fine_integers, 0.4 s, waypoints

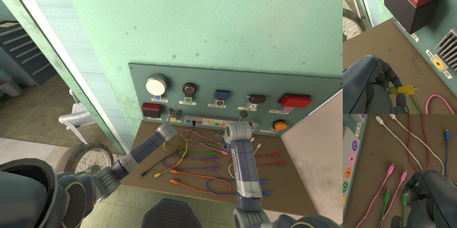R 479 -201 162, 49 43 -76, -17 -81 -56, 25, tips 17 19 106, 16 75 108, 7 43 74, -10 41 66, -21 39 59. L 511 72 115, 40 -48 -78, -28 -88 39, 2, tips 17 -34 107, 18 -56 111, 6 -45 63, -10 -43 56, -23 -42 50. Base. Camera 110 11 758, 64 10 -76, 15 -99 0
47907,-20085,16199,-24979,4212,-5894,2467,1652,1926,10621,1633,7453,10769,650,4334,7401,-976,4053,6585,-2100,3870,5934,51082,7190,11541,25833,-2520,6412,179,1710,-3380,10687,1827,-5627,11068,650,-4491,6293,-1029,-4306,5581,-2254,-4239,5044,0,0,0

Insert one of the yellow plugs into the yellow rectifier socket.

47915,-20109,16181,-24986,4207,-5893,2477,1645,1901,10670,1646,7513,10771,652,4363,7339,-979,4058,6604,-2071,3905,5932,54574,7113,9230,26327,2389,7022,0,1908,-5083,9685,2227,-3829,9768,651,-4489,6302,-1027,-4392,5552,-2185,-4225,4992,8,8,2
